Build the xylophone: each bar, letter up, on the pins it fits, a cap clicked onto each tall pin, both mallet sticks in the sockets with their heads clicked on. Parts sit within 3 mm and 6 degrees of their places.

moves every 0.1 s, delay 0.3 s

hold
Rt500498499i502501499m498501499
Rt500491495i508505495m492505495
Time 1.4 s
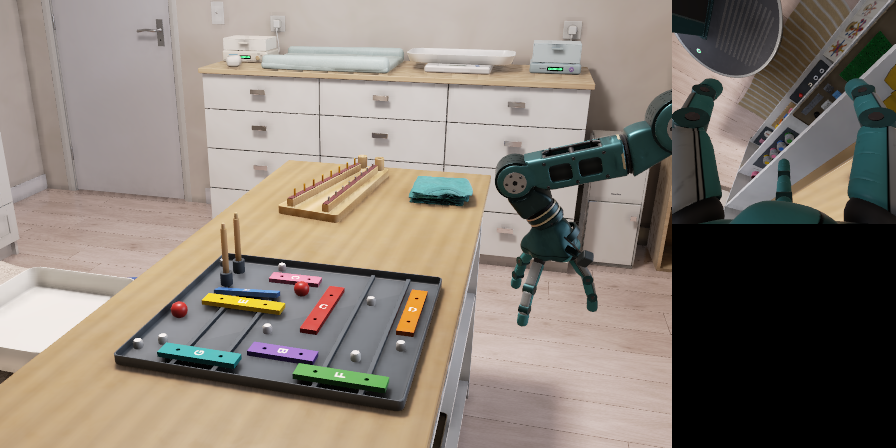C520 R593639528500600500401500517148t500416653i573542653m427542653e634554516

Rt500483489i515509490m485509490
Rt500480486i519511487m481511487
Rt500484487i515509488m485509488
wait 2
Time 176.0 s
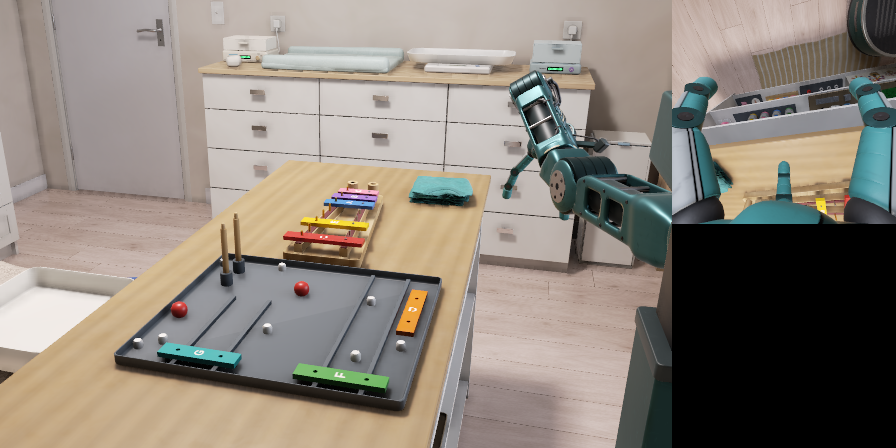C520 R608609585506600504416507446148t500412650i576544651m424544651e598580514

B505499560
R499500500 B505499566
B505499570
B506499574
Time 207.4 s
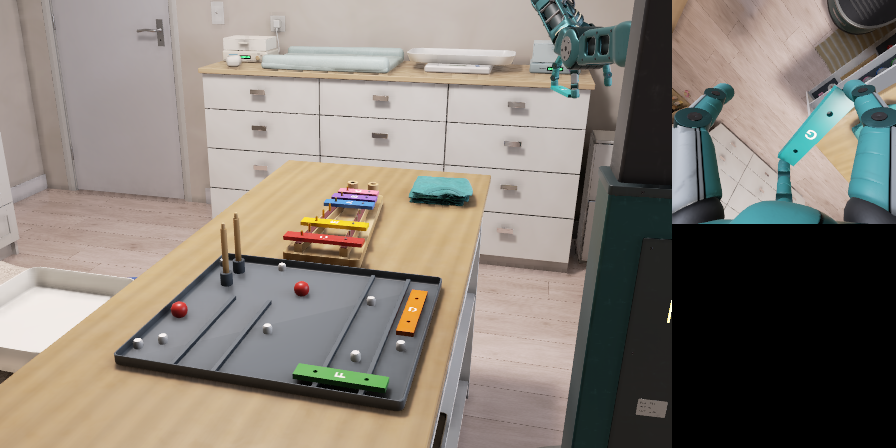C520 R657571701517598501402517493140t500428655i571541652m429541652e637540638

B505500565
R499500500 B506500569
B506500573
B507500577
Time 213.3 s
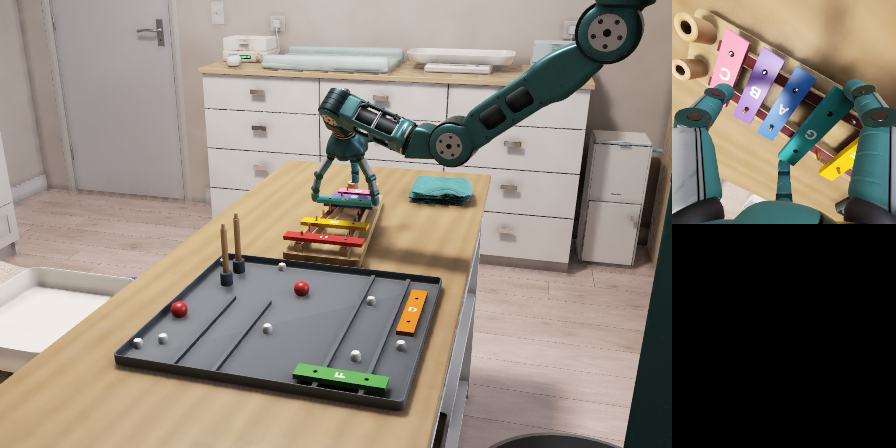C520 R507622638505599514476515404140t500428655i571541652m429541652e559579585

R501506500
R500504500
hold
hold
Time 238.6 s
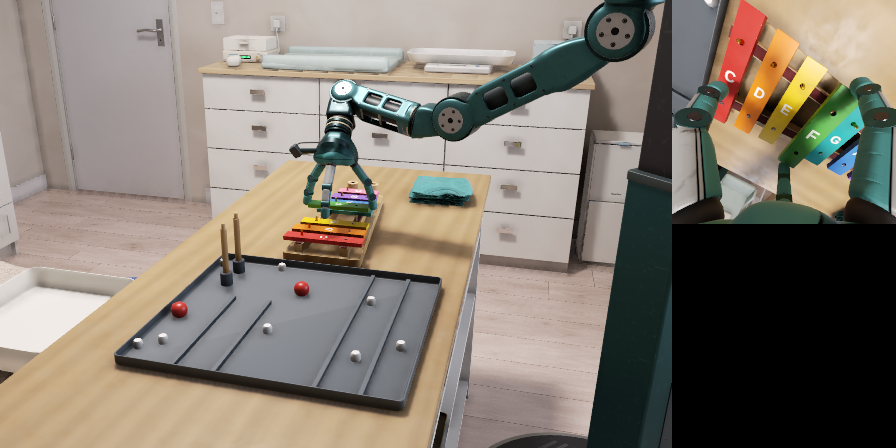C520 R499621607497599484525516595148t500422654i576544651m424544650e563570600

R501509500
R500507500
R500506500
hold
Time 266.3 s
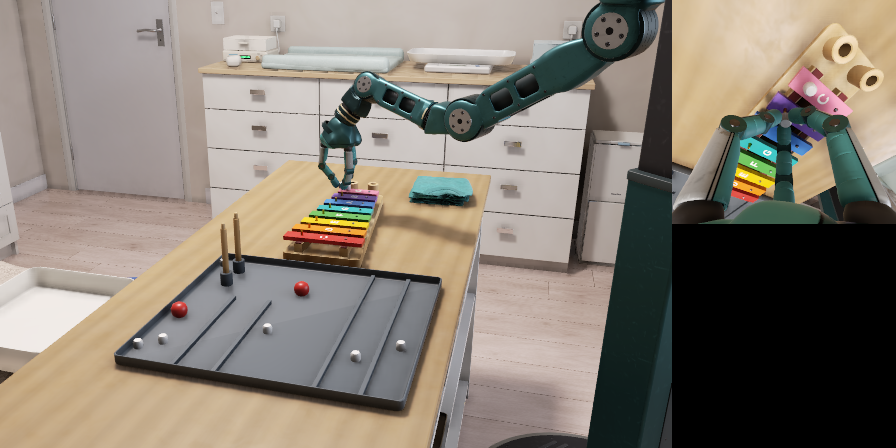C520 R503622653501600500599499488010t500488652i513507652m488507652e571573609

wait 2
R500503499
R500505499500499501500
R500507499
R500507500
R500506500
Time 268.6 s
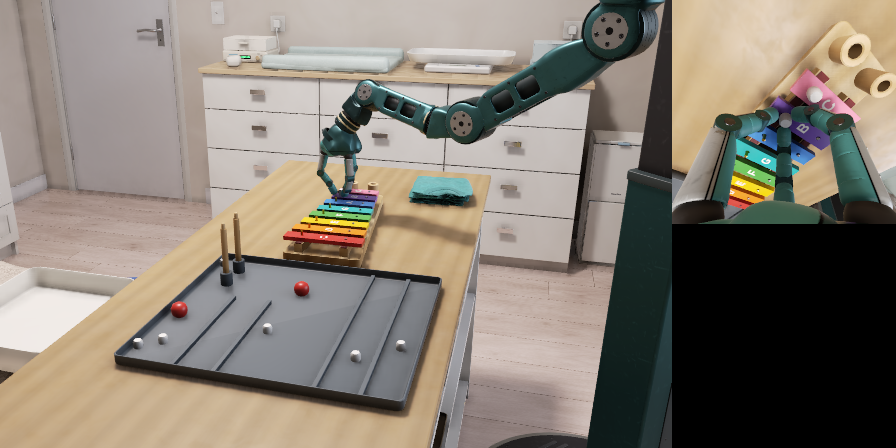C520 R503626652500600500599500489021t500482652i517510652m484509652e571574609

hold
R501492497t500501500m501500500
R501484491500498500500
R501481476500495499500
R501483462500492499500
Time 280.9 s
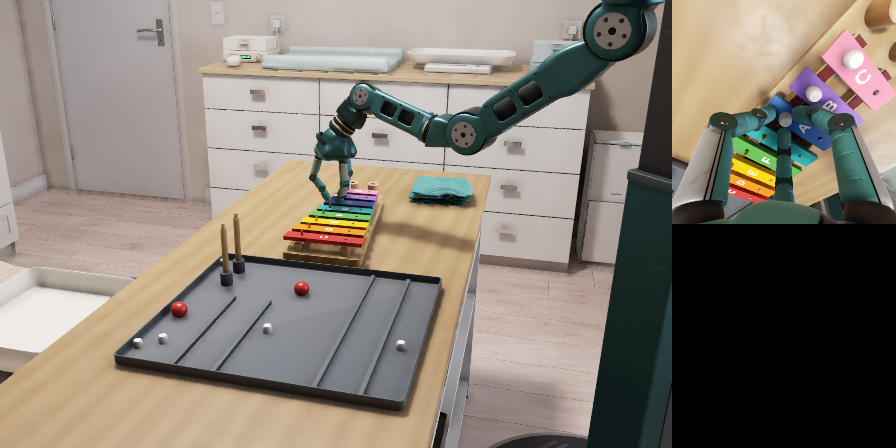C520 R499626641499600500599500490024t500480652i517510652m483510652e571578602

R504482462502488498500
R504488449503484498500
R504494441503481498500
R505498438503479498500
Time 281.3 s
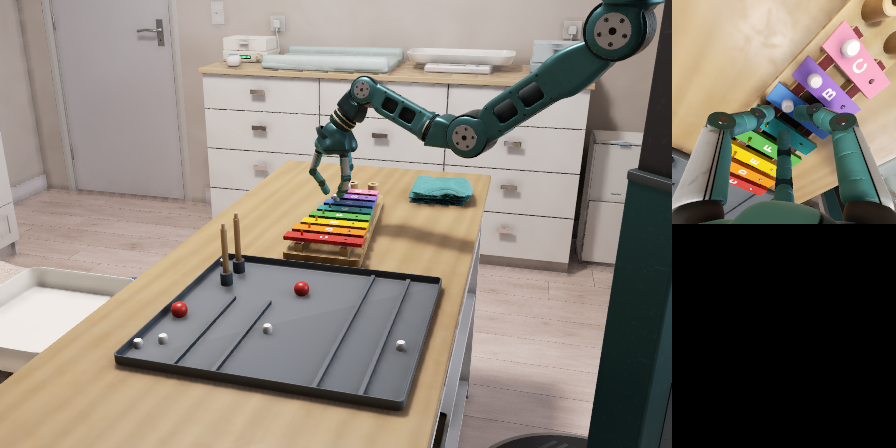C520 R500620637500600501600500493027t500478652i519511652m481511652e571580600

R505500439503477498500m499500500
R505500439503477499500
R505500439503476499500
R506500440504476499500
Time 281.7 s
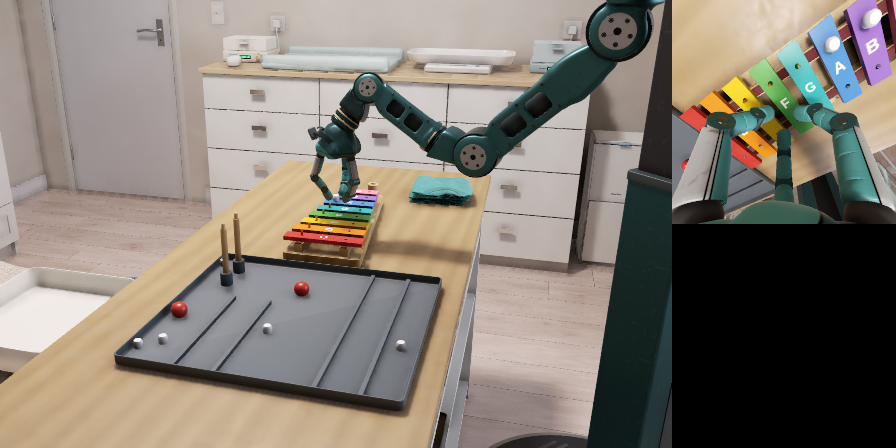C520 R502617613501600506598498521028t500478652i519511652m481511652e573587588

R506500440504476500500
R507500440504476500500
R509500440504476501500
R510500440503476501500
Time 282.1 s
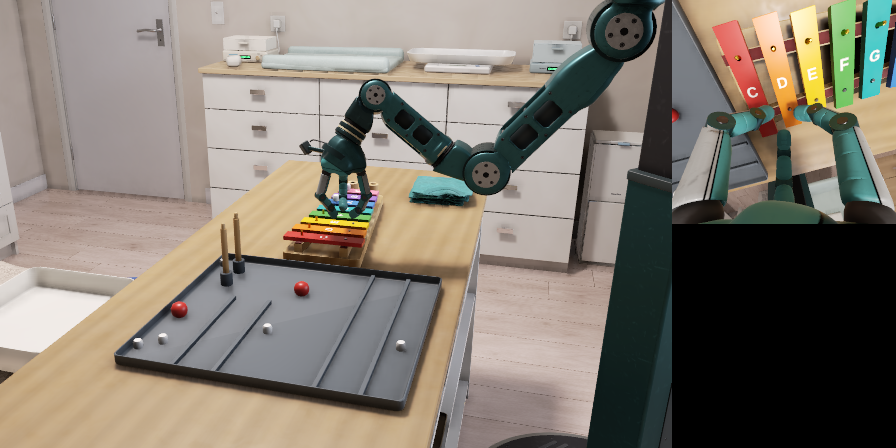C520 R504617587499599513584494553028t500478652i519511652m480511652e575592576

R511501441503476501500
R512500441503476502500
R514500441503477502500
R515501441503477502500
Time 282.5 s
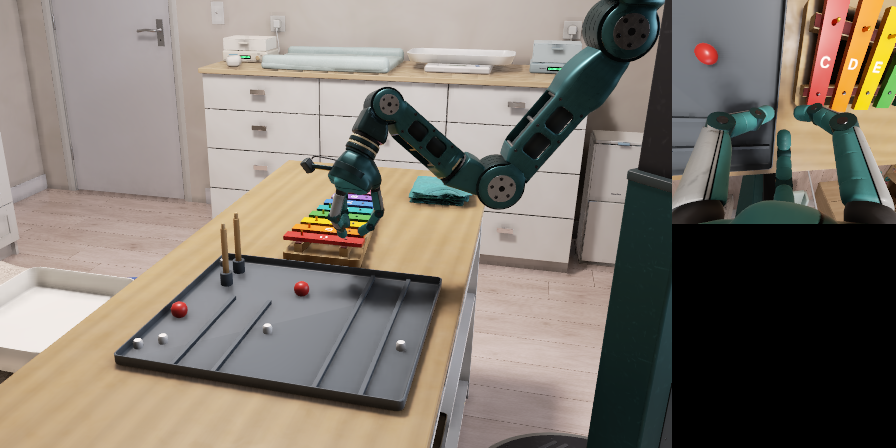C520 R507617560492598518560491580028t500478652i519511652m480511652e577595564

R516502441502477503500
R517505442502478503500
R517509443502478503500
R516514444501479503500
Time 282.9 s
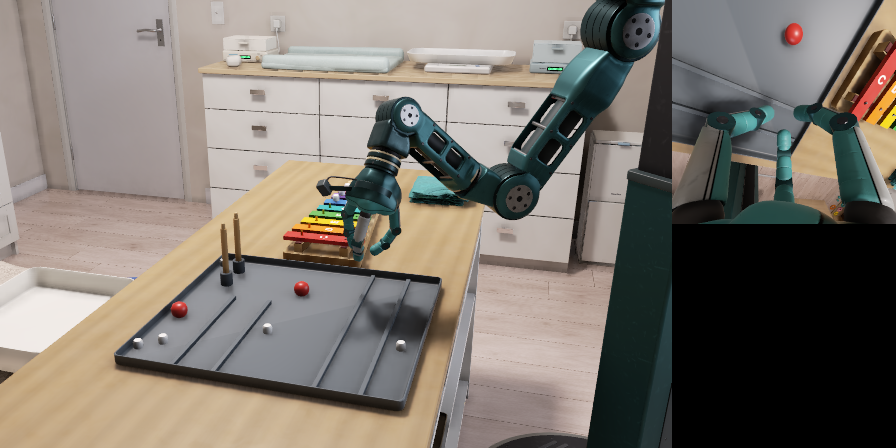C520 R512617535483597519529487595028t500478652i519511652m480511652e580596554

R516518446501481503500
R514520452501484502500
R511519461500488502500
R506514474499493501500
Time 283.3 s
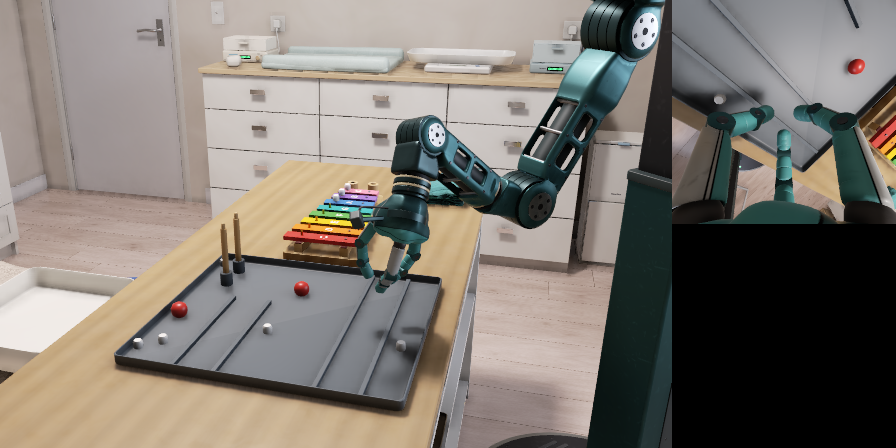C520 R519621509472595515497484599028t500478652i519511652m480511652e585597544

R504510486499496500500
R501506494
R500503498
R500501499
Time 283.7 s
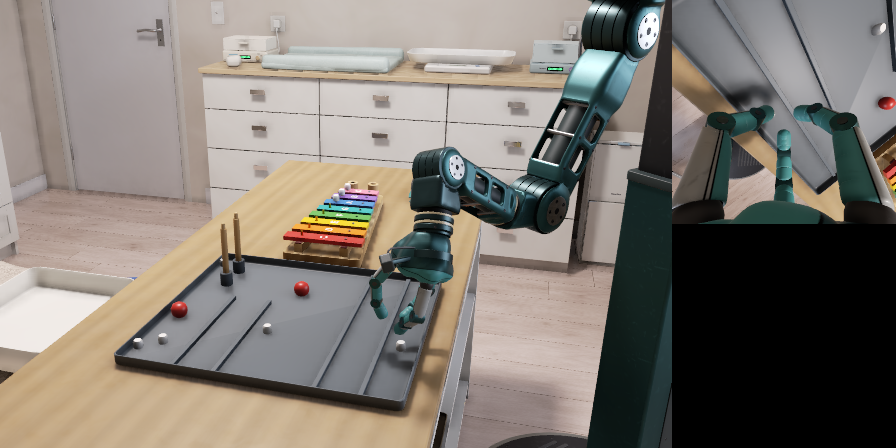C520 R524628492468594510480482596028t500478652i519511652m480511652e588596538

hold
hold
hold
R500503502
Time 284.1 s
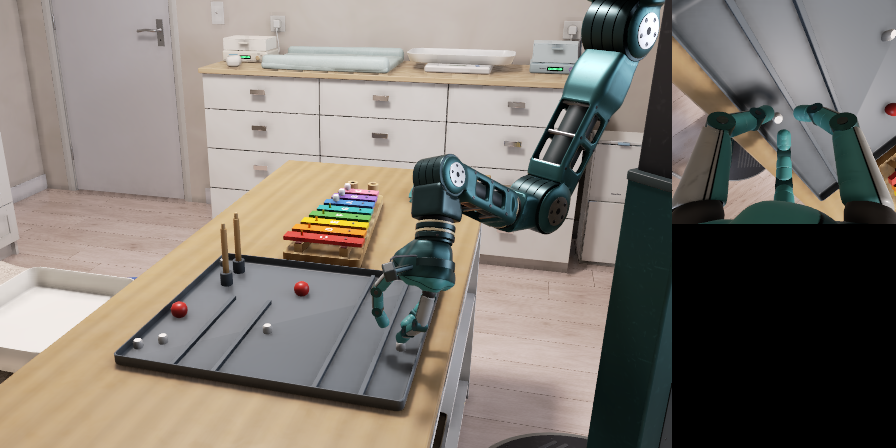C520 R524630490468594509478483596028t500478652i519511652m480511652e589596538

R500506504
R500509505
R499510505500500501500
R499511504
R500510502t500502500i498499500m502499500
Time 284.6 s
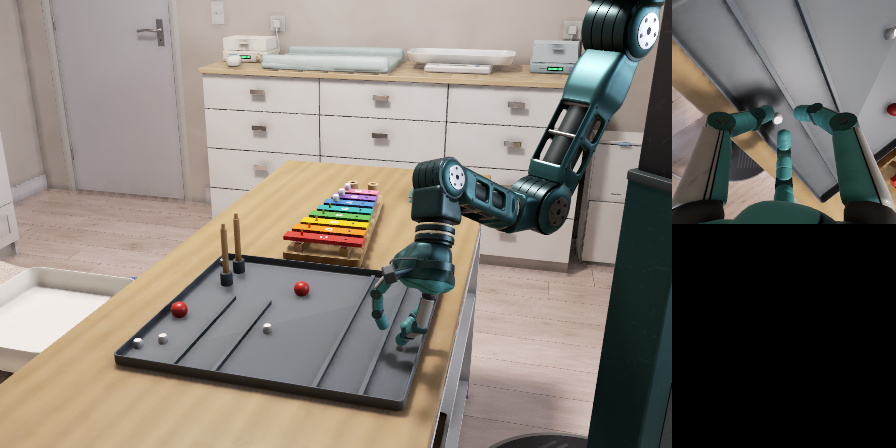C520 R524632491467594509478483596028t500478652i519511652m480511652e589597539

R500509501t500508500i493496500m507496500
R500506500t500502500i499499500m501499500
R500503500t500504499i494497498m506497498
Rt500503500i497498500m503498500
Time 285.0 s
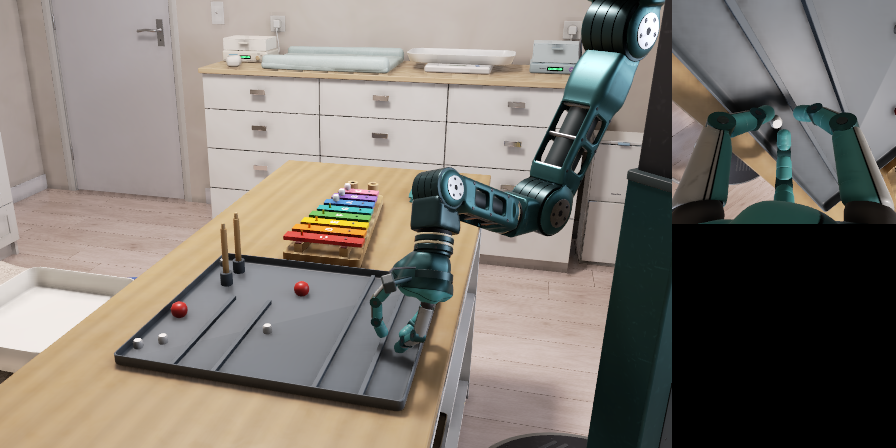C520 R524636492467594509478483596026t500479652i519511652m481511652e591598540

hold
Rt500498501i498499501m498501501
Rt500501499i499499499m502499499
Rt500505497i495497497m507496496
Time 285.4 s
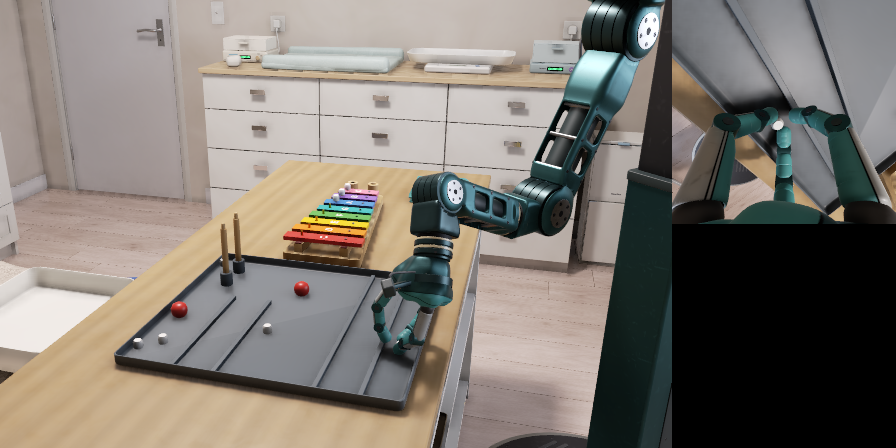C520 R524638492467594509478483596016t500483652i513508652m485509652e591598541

Rt500507497i494496496m509495496
hold
hold
R500498500
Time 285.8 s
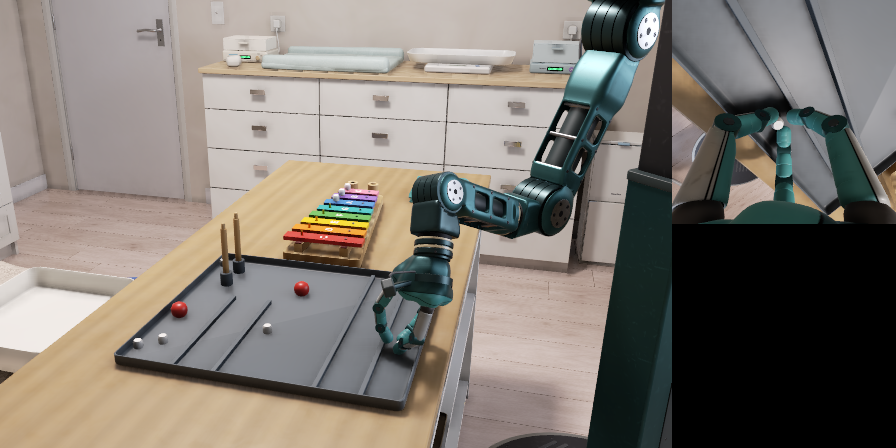C520 R524638492467594509478483596013t500484652i510506651m486508652e591598541

R500497500
R500494500
R500492500
R500493500
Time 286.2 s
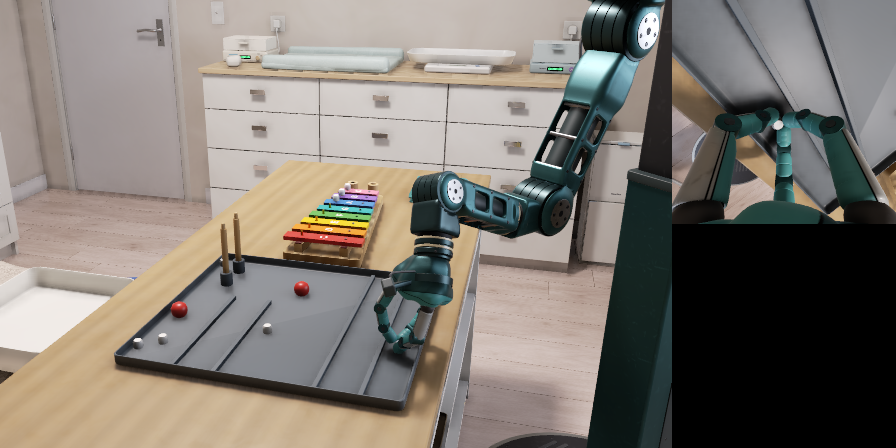C520 R524637492467594509478483596009t500484652i506504648m486508652e591598541

R500494500
R500496500
R500498500
hold
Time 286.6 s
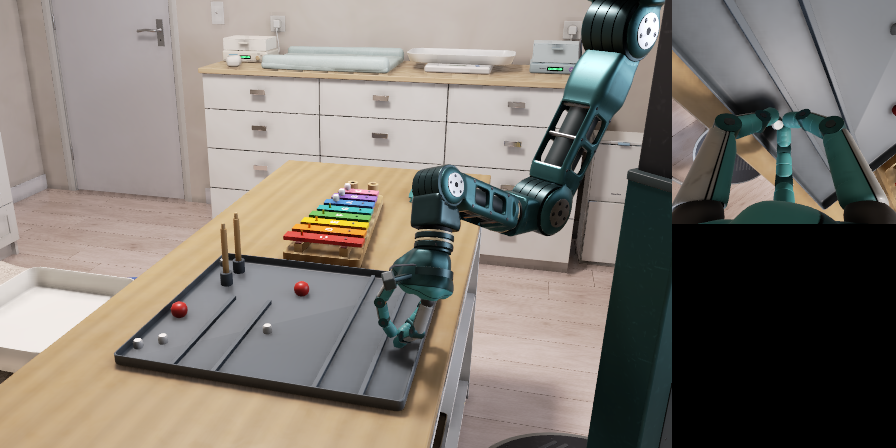C520 R524635493467594509478483596009t500484652i506504648m486508652e590598540

hold
R497496508
R492492517500501500500
R487488528500503499500
R483484537500504500500
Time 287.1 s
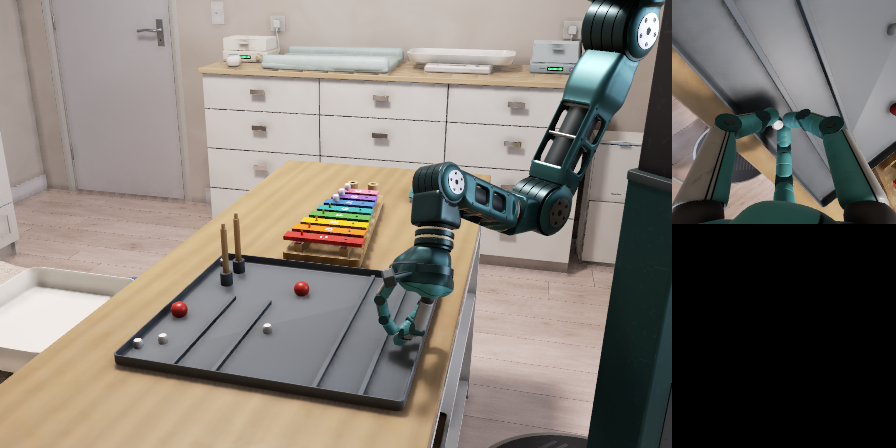C520 R524634493467594509478483596009t500484652i506504648m486508652e590598540

R479480545500505500500
R476478551500505500500
R475477553501506500500
R475478554501507500500
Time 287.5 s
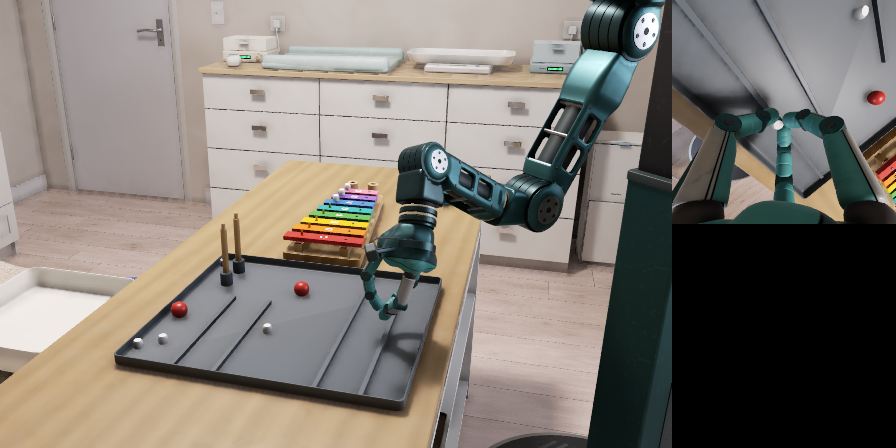C520 R518628506467594510482483597009t500484652i506504648m486508652e588598544

R475480554500507500500
R475484555500507500500
R474489556501507500500
R474493557501507500500
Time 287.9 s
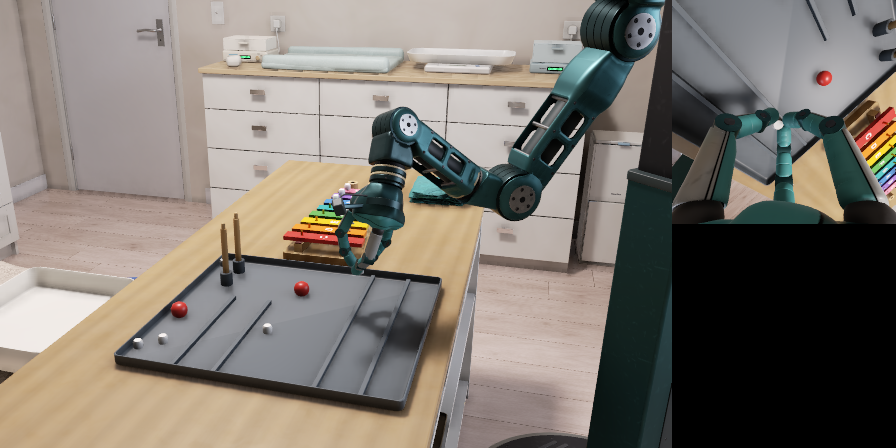C520 R507618529468594513492483598009t500484652i506504648m486508652e580595552

R474497557501507500500
R473500557500507500500
R474502557500506500500
R475504555500505501500
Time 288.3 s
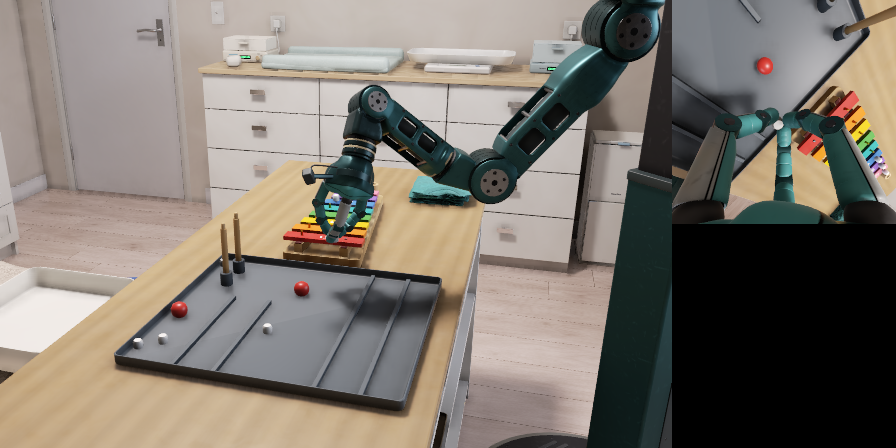C520 R496614554470594517502483599009t500484652i506504648m486508652e572590562

R478508548501504501500
R482511538501504500500
R489512524
R495511512
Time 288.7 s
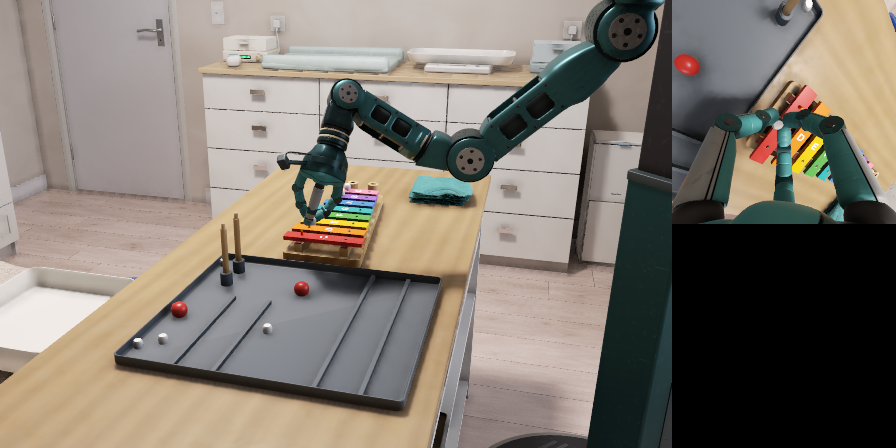C520 R485615579472594519510483598009t500484652i506504648m486508652e564583574

R498507504500500501500
R499503501
hold
hold
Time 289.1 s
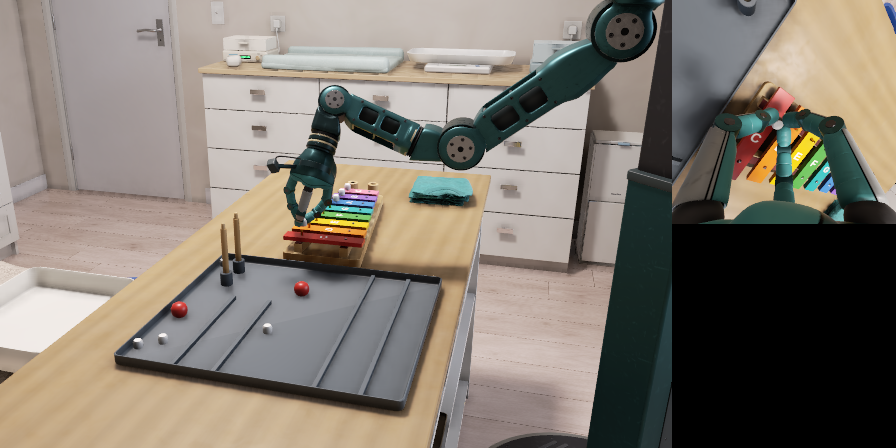C520 R481620588473594520513483598009t500484652i506504648m486508652e561579579

R500500500
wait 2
R499502500
R498505500500501500500
R498506500
R499506500
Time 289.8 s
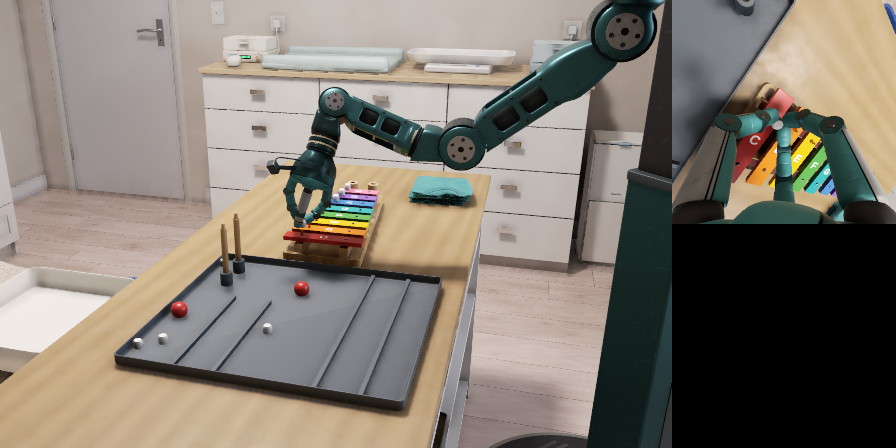C520 R481621588472594520513483598009t500484652i506504648m486508652e562579579

R500506500
R500505500
R500503500
hold
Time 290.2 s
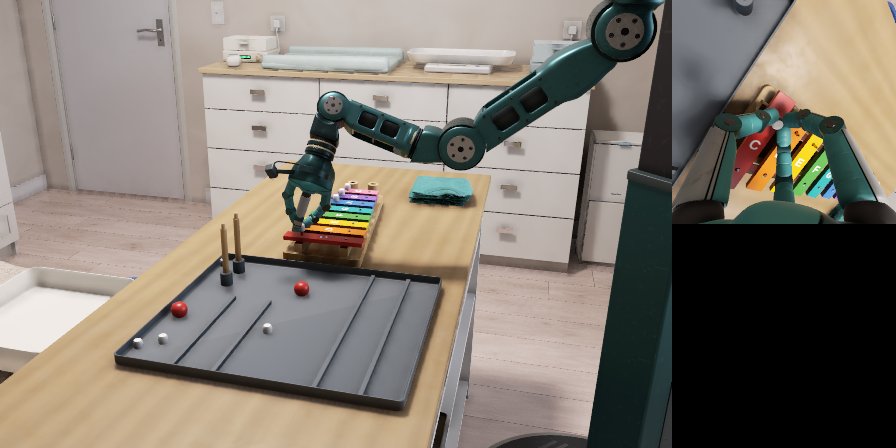C520 R480623588472594520514483598009t500484652i506504648m486508652e561579579

hold
Rm507495496
Rt500504498m505496497
Rt500501499m502499499
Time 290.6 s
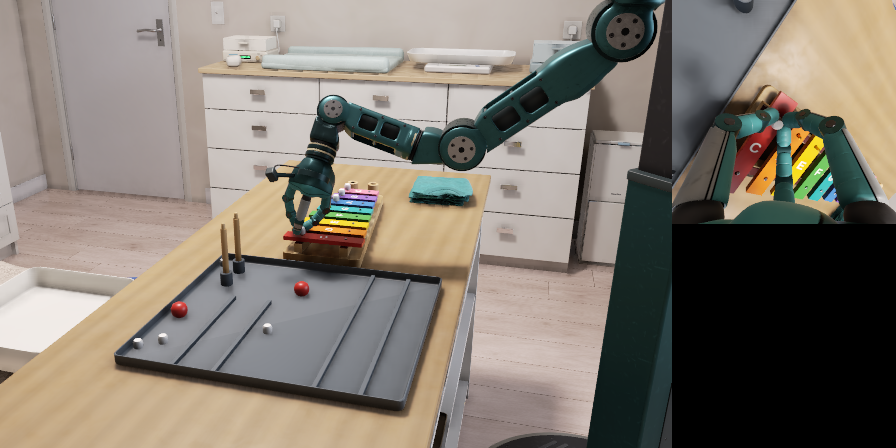C520 R480625588472594520514483598009t500484652i506504648m486508652e562579579

Rt500499500m499500500
Rt500499500i501501500m499501500
Rt500498500i502501500m498501500
Rt500498500i503502500m498501500
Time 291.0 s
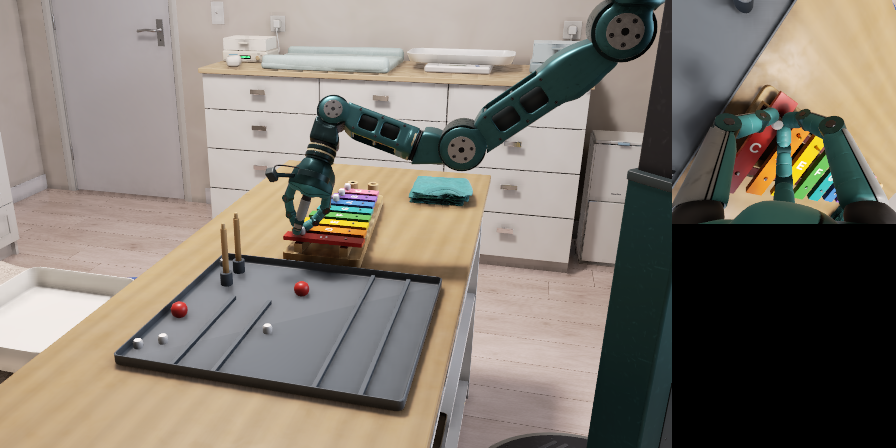C520 R480625588472594520514483598010t500484652i506504648m486508652e562579579

Rt500496500i507504501m496502500
Ri509505503
Rt500497500i509505503
Ri507504503
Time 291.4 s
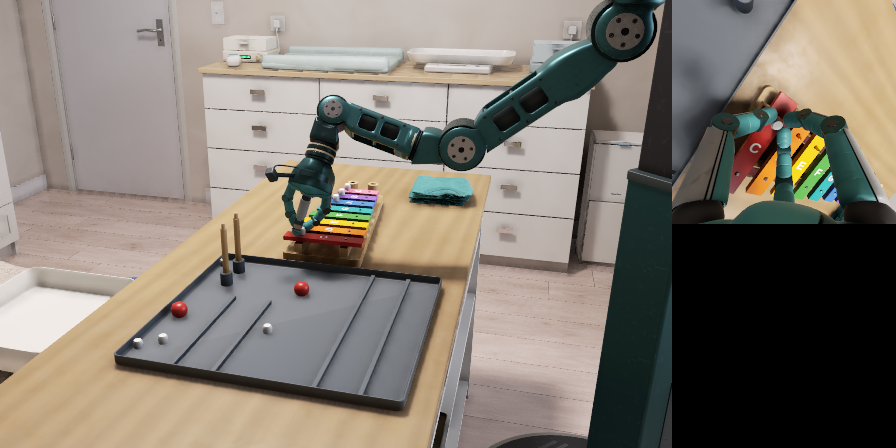C520 R480625588472594520514483598014t500481652i508504648m484509652e562579579

hold
hold
R501493503t500502500i499499500m502499500
R501485508500501500500t500504500i496498500m504498500
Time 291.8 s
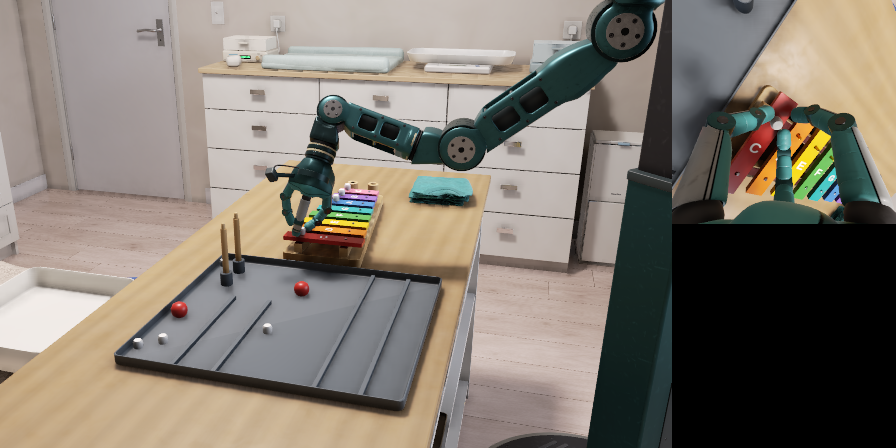C520 R480625588472594520514483598026t500478652i517510651m481511652e562579579

R502477518500505500500
R503473528500510500500t500504500i497498500m504498500
R504470537500515501500t500504500i496498500m504498500
R505469543500518501500t500504500i496498500m504498500
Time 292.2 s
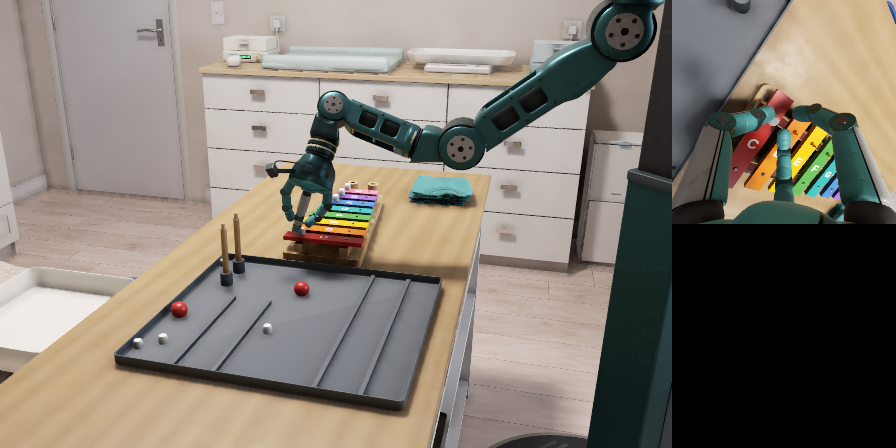C520 R480622589472594521514483597025t500479652i518510652m482510652e561579580

R505468546500519501500t500504500i496498500m504498500
R505470545501519500500t500504500i496498500m504498500
R505474539501516500500t500504500i496498500m504498500
R504478532500512500500t500504500i496498500m504497500
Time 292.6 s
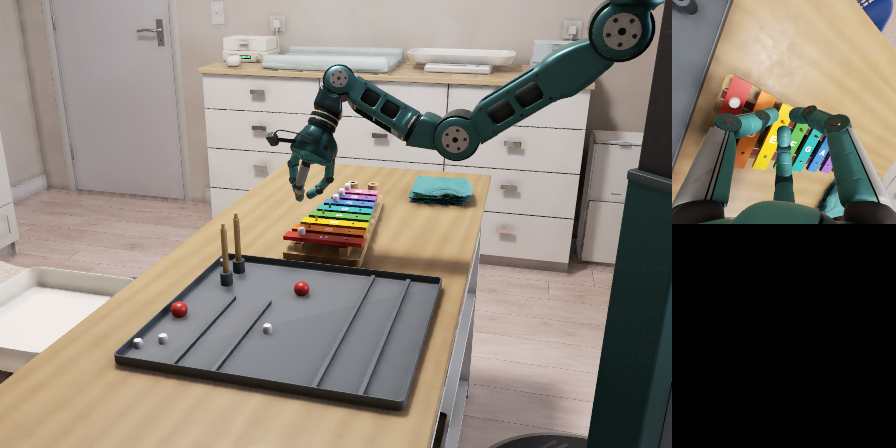C520 R482609605476594526534483593014t500484652i513508652m486508652e560575586

R503484524500508500500t500504500i496498500m504497500
R502490516501505500500t500504500i496498500m505497500
R501495507t500504500i496498500m505497500
Rt500505500
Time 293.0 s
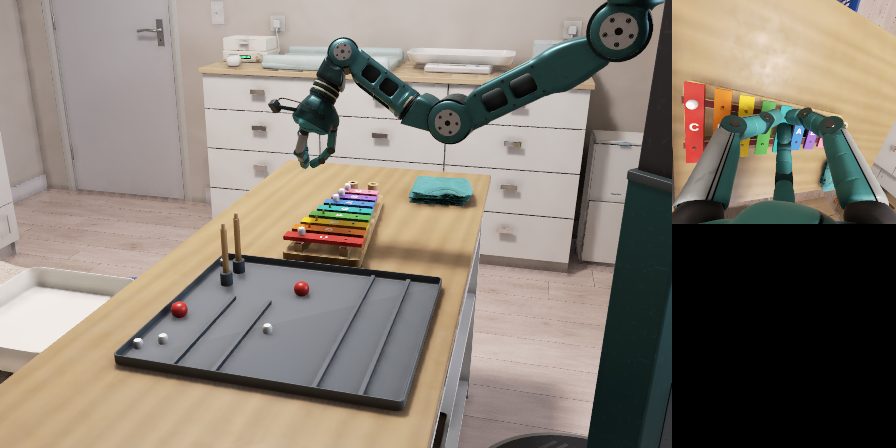C520 R484598622482594531555483582005t500489652i509505652m491505653e559569594

Rt500504498i495497497m506497496
Rt500505497i493496496m507496495
Rt500505497i492496496m508496496 B500500501
Rt500505498 B500500508
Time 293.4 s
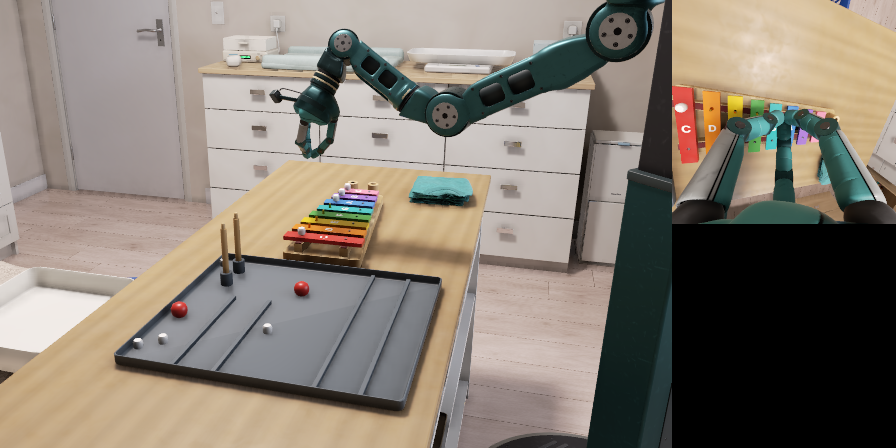C520 R485595626484593532558483579000t500492653i507504654m493504654e558567596

B500500521
R499500499 B500500536
B500500549
R499500498 B500500560
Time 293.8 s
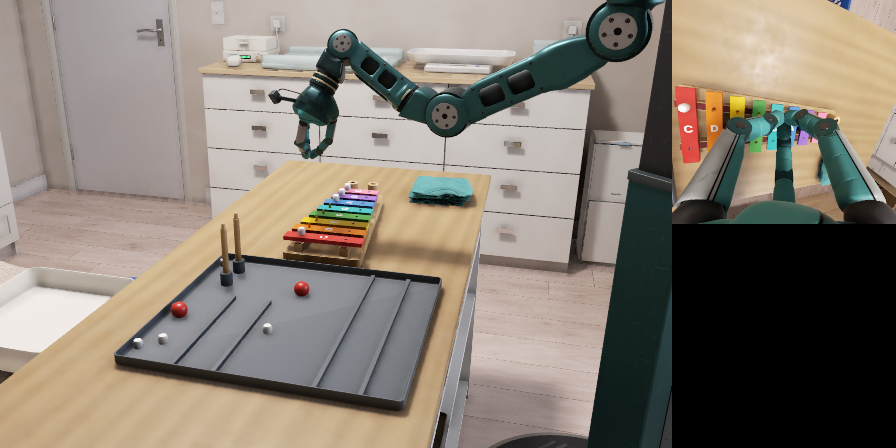C520 R484595624483593532557483580000t500492653i507504653m494504654e558567596

B500500567
R500500499 B500500572
Rm507496496 B500500573
B500500571
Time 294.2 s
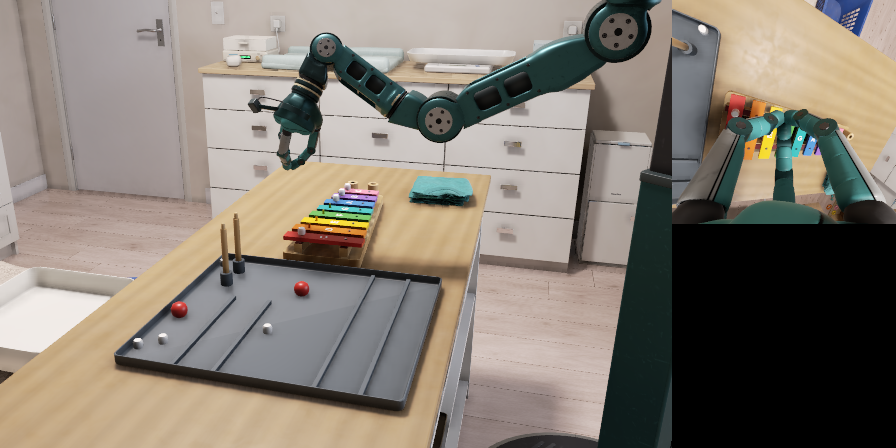C520 R474595599479593529544483588000t500492653i507504653m494504654e552567585

B500500566
Ri494496497 B500500558
B500500547
Ri494496496 B500500534
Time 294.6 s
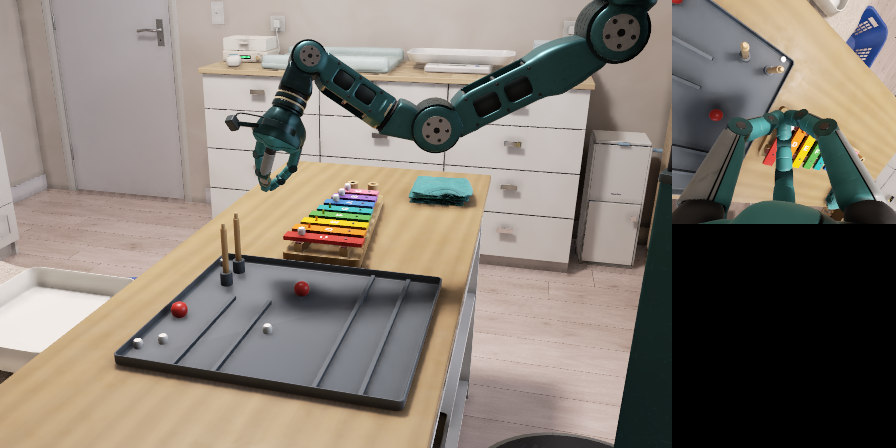C520 R466595563473593524524483595000t500492653i507504653m494504654e546567565

Rm506496496 B500500520
R500500502t500504498
R500500503
hold
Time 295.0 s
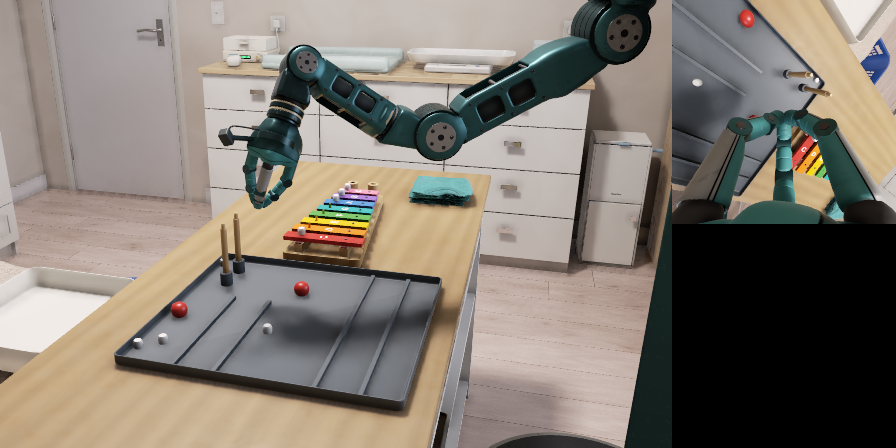C520 R466595541470593520511482598000t500492653i507504653m494504654e544567552

hold
hold
Ri494497497
hold
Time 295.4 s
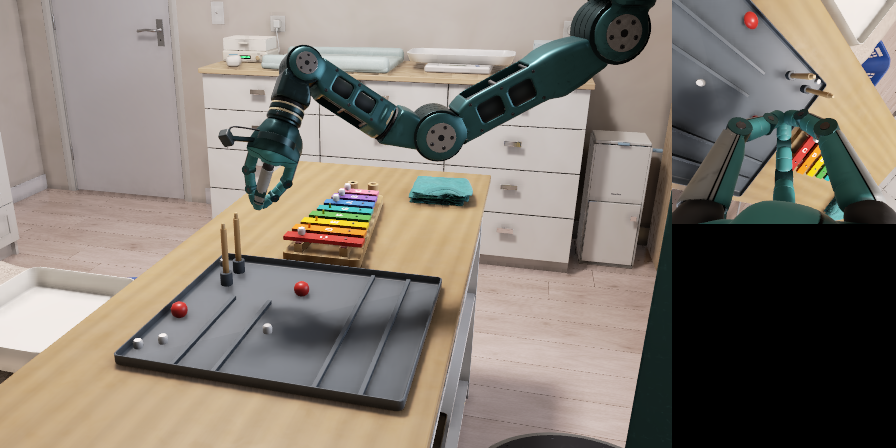C520 R466595541470593520511483598000t500492653i507504653m493504654e544567551

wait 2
R500499500
Rm506497496e498502500
Re497505500
Re497506500
Re496506500
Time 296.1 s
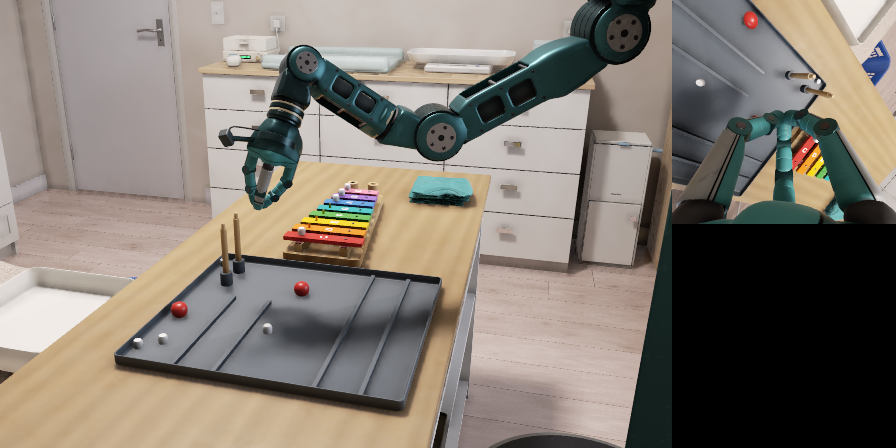C520 R466595541470593520511483598000t500492653i507504653m493504654e544567551

Re495507500
Re495508500
Re495508500
Re494508499
